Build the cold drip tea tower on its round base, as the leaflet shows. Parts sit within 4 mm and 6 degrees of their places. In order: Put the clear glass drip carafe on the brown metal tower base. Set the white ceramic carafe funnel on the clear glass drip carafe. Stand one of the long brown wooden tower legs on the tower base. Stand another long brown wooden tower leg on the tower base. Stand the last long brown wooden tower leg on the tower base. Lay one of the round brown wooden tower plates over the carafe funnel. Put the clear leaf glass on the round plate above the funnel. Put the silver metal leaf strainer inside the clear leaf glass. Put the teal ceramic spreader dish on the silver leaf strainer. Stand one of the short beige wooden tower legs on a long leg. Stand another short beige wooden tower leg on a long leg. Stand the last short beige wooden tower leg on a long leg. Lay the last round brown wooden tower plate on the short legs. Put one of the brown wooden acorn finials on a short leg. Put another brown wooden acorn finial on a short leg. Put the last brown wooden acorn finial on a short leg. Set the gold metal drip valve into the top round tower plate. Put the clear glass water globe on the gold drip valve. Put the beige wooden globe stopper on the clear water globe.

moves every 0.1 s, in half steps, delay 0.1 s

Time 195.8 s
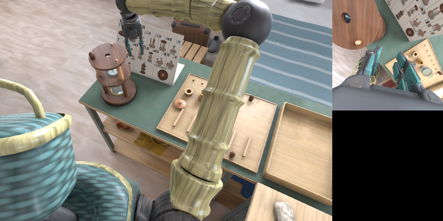C557 R467676447498600502598501519042e553587364

R602534494
R600534493498502499500
R600534493
R600534493500502500500e560516469
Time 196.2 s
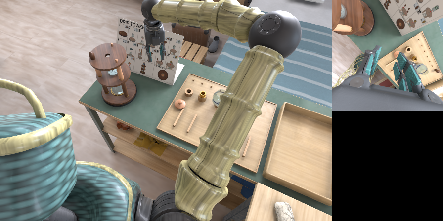C557 R490684446499600501598501518045e569592358

R599534494e558516468
R599532494498502499500e558522468
R600534493498502499500
R602534494501502498503
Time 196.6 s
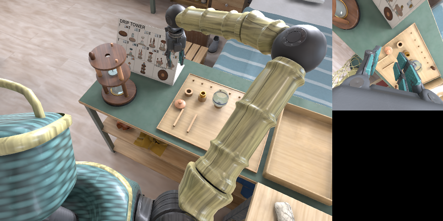C557 R512692445499600501599501516045e582597351

R600534493501502498500
R599532494498502499500
R599532494498502499500
R599534494
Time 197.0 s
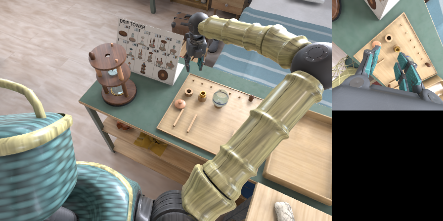C557 R535699443499600501599501515048e594603343

R600534493500502500500
R599534494500504500500
R599536494
R599534494500502497503
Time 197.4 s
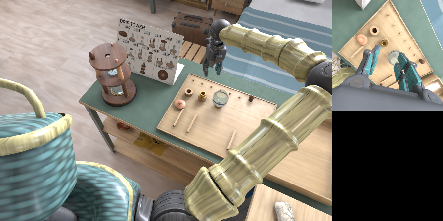C557 R557707442499600500599501513048e603610336

R599534494500502497503
R597536493
R597538493500502500500
R599538494
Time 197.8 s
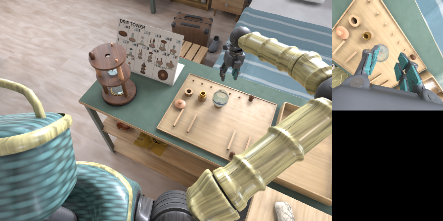C557 R580715441499600500599501512051e610618331

R597540493501502498500
R595544493501502498500
R592546494
R585548496498502499500
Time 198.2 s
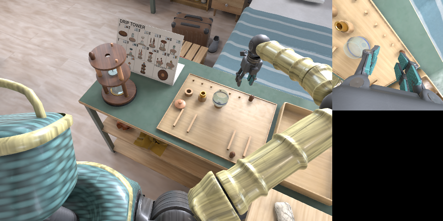C557 R602725439499600500599501511051e614625327

R571548497
R547550497501502498500
R523550498
R506544500
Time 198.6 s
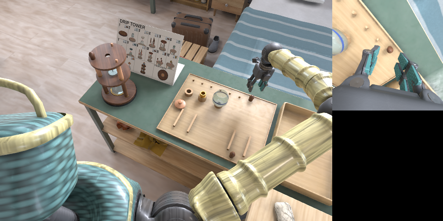C557 R616737439499600500600501509051e615631329

R497532500
R497520500
R498510499
R498504499
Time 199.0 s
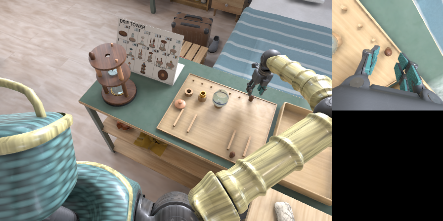C557 R616743439500600500600500509051e614633330

hold
hold
hold
hold
R500506500
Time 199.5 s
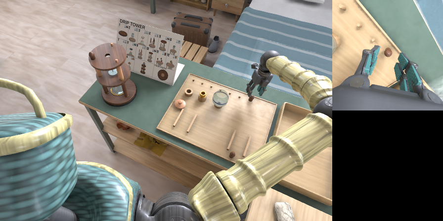C557 R616744439500600500600500509051e614633330

R500516500
R501532498
R501544498
R500544500
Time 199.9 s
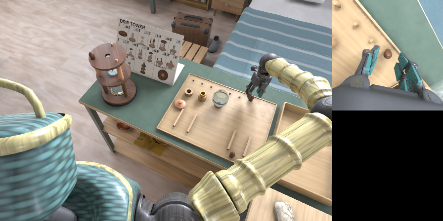C557 R617749438500600500600500509050e614635331

R497536500
R497522500
R498512499
R498504499
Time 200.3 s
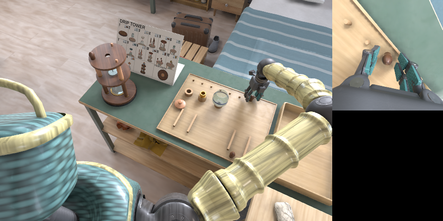C557 R617757438500600500600500509051e613639334

hold
R498498499500500500460
R498498499500500500460
R497498500500500500460
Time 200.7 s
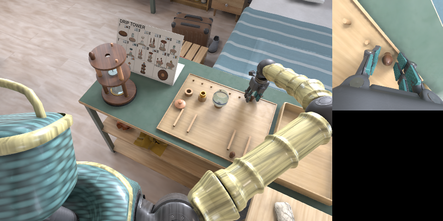C557 R617757438500600500600500509024e613639334

R499498502500500500475
hold
R498498499
hold
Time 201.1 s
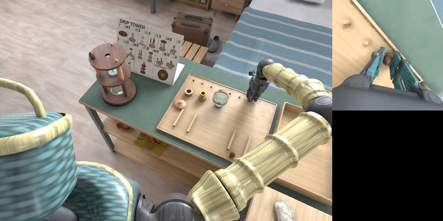C557 R616757439500600500600500509023e613639334

hold
hold
R498494499
R498488499
R494474500
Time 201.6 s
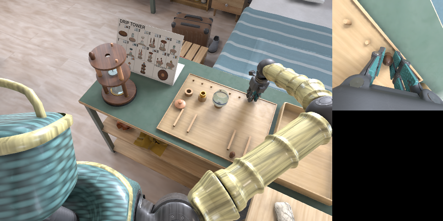C557 R617756438500600500600500509023e613638334

R485458503
R462446505
R441438511
R426436513
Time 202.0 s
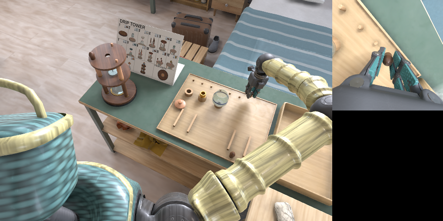C557 R611747439500600500600500509023e613635332

R415436514
R412438515
R409440515
R408444516
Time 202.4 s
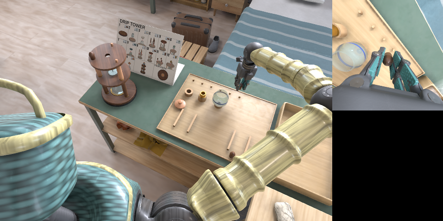C557 R593733443500600500600500509023e610626334

R408446516
R408446516
R405446517
R408448516
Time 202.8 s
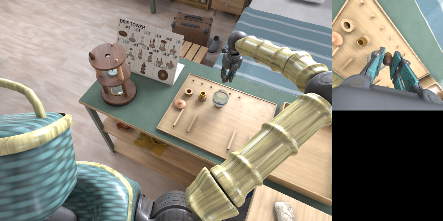C557 R572721447500600500600500509023e604618339

R408448516
R408448516
R405448517
R405448517
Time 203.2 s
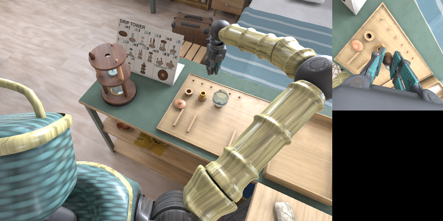C557 R552710451499600500600501509023e596610345

R408450516498500499500
R406448515
R405448517
R406448518
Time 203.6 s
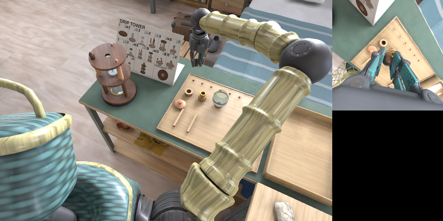C557 R528697455500600500600500509023e582601354

R408448516
R408450516
R406450515
R405450517
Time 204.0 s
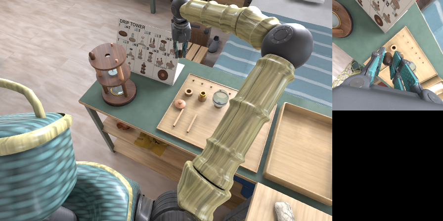C557 R508686458500600499600500509023e569595361

R406448518
R408450516
R406450518
R406452518
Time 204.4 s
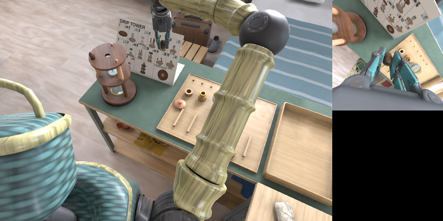C557 R487675463500600499600500509023e555591366

R405454517
R405458517
R402460517
R401464518
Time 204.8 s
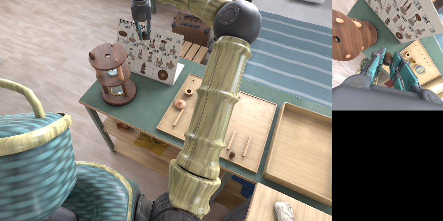C557 R466665466500600499600500509023e538589372

R398468519
R398478519
R396488517
R401504518
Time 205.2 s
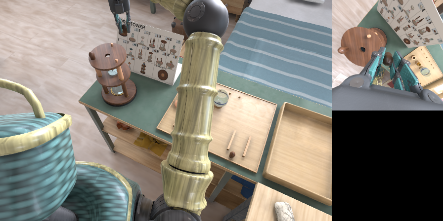C557 R443660471500600499600500509023e518590378

R411518516e418520520
R434538513
R459550508
R485552503
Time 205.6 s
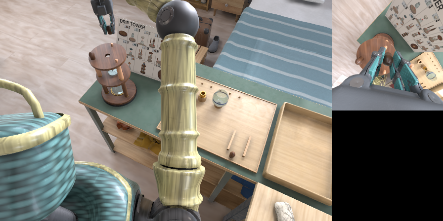C557 R428667473500600499600500509023e504596382

R494548500
R498536499
R498526499
R503516500
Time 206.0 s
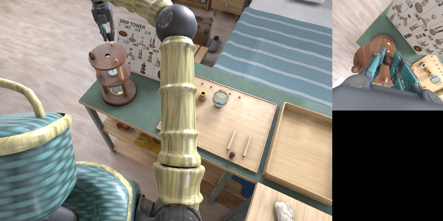C557 R427676473500600500600500509023e505599383

R503510500
hold
hold
hold
R500502500502500501500
